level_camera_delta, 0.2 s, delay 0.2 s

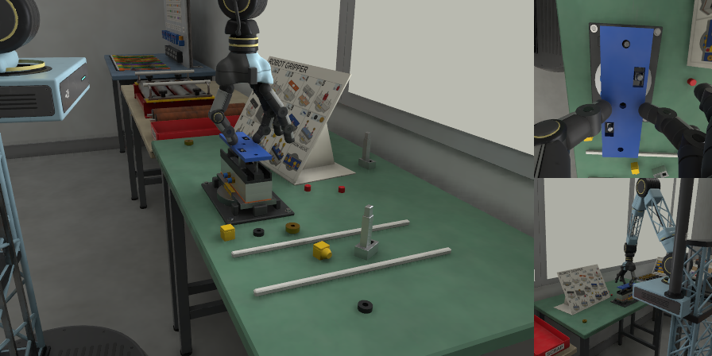R -47 268 943, 0 100 1, 93 0 36, 33, tips 0 -26 175, 30 95 176, 0 30 178, -30 95 176. Base. Camera 423, 0 36 93, 100 -1 0

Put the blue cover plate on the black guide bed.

R501509500500500499485t500514495i500500500m500477492r500500500 B500500500
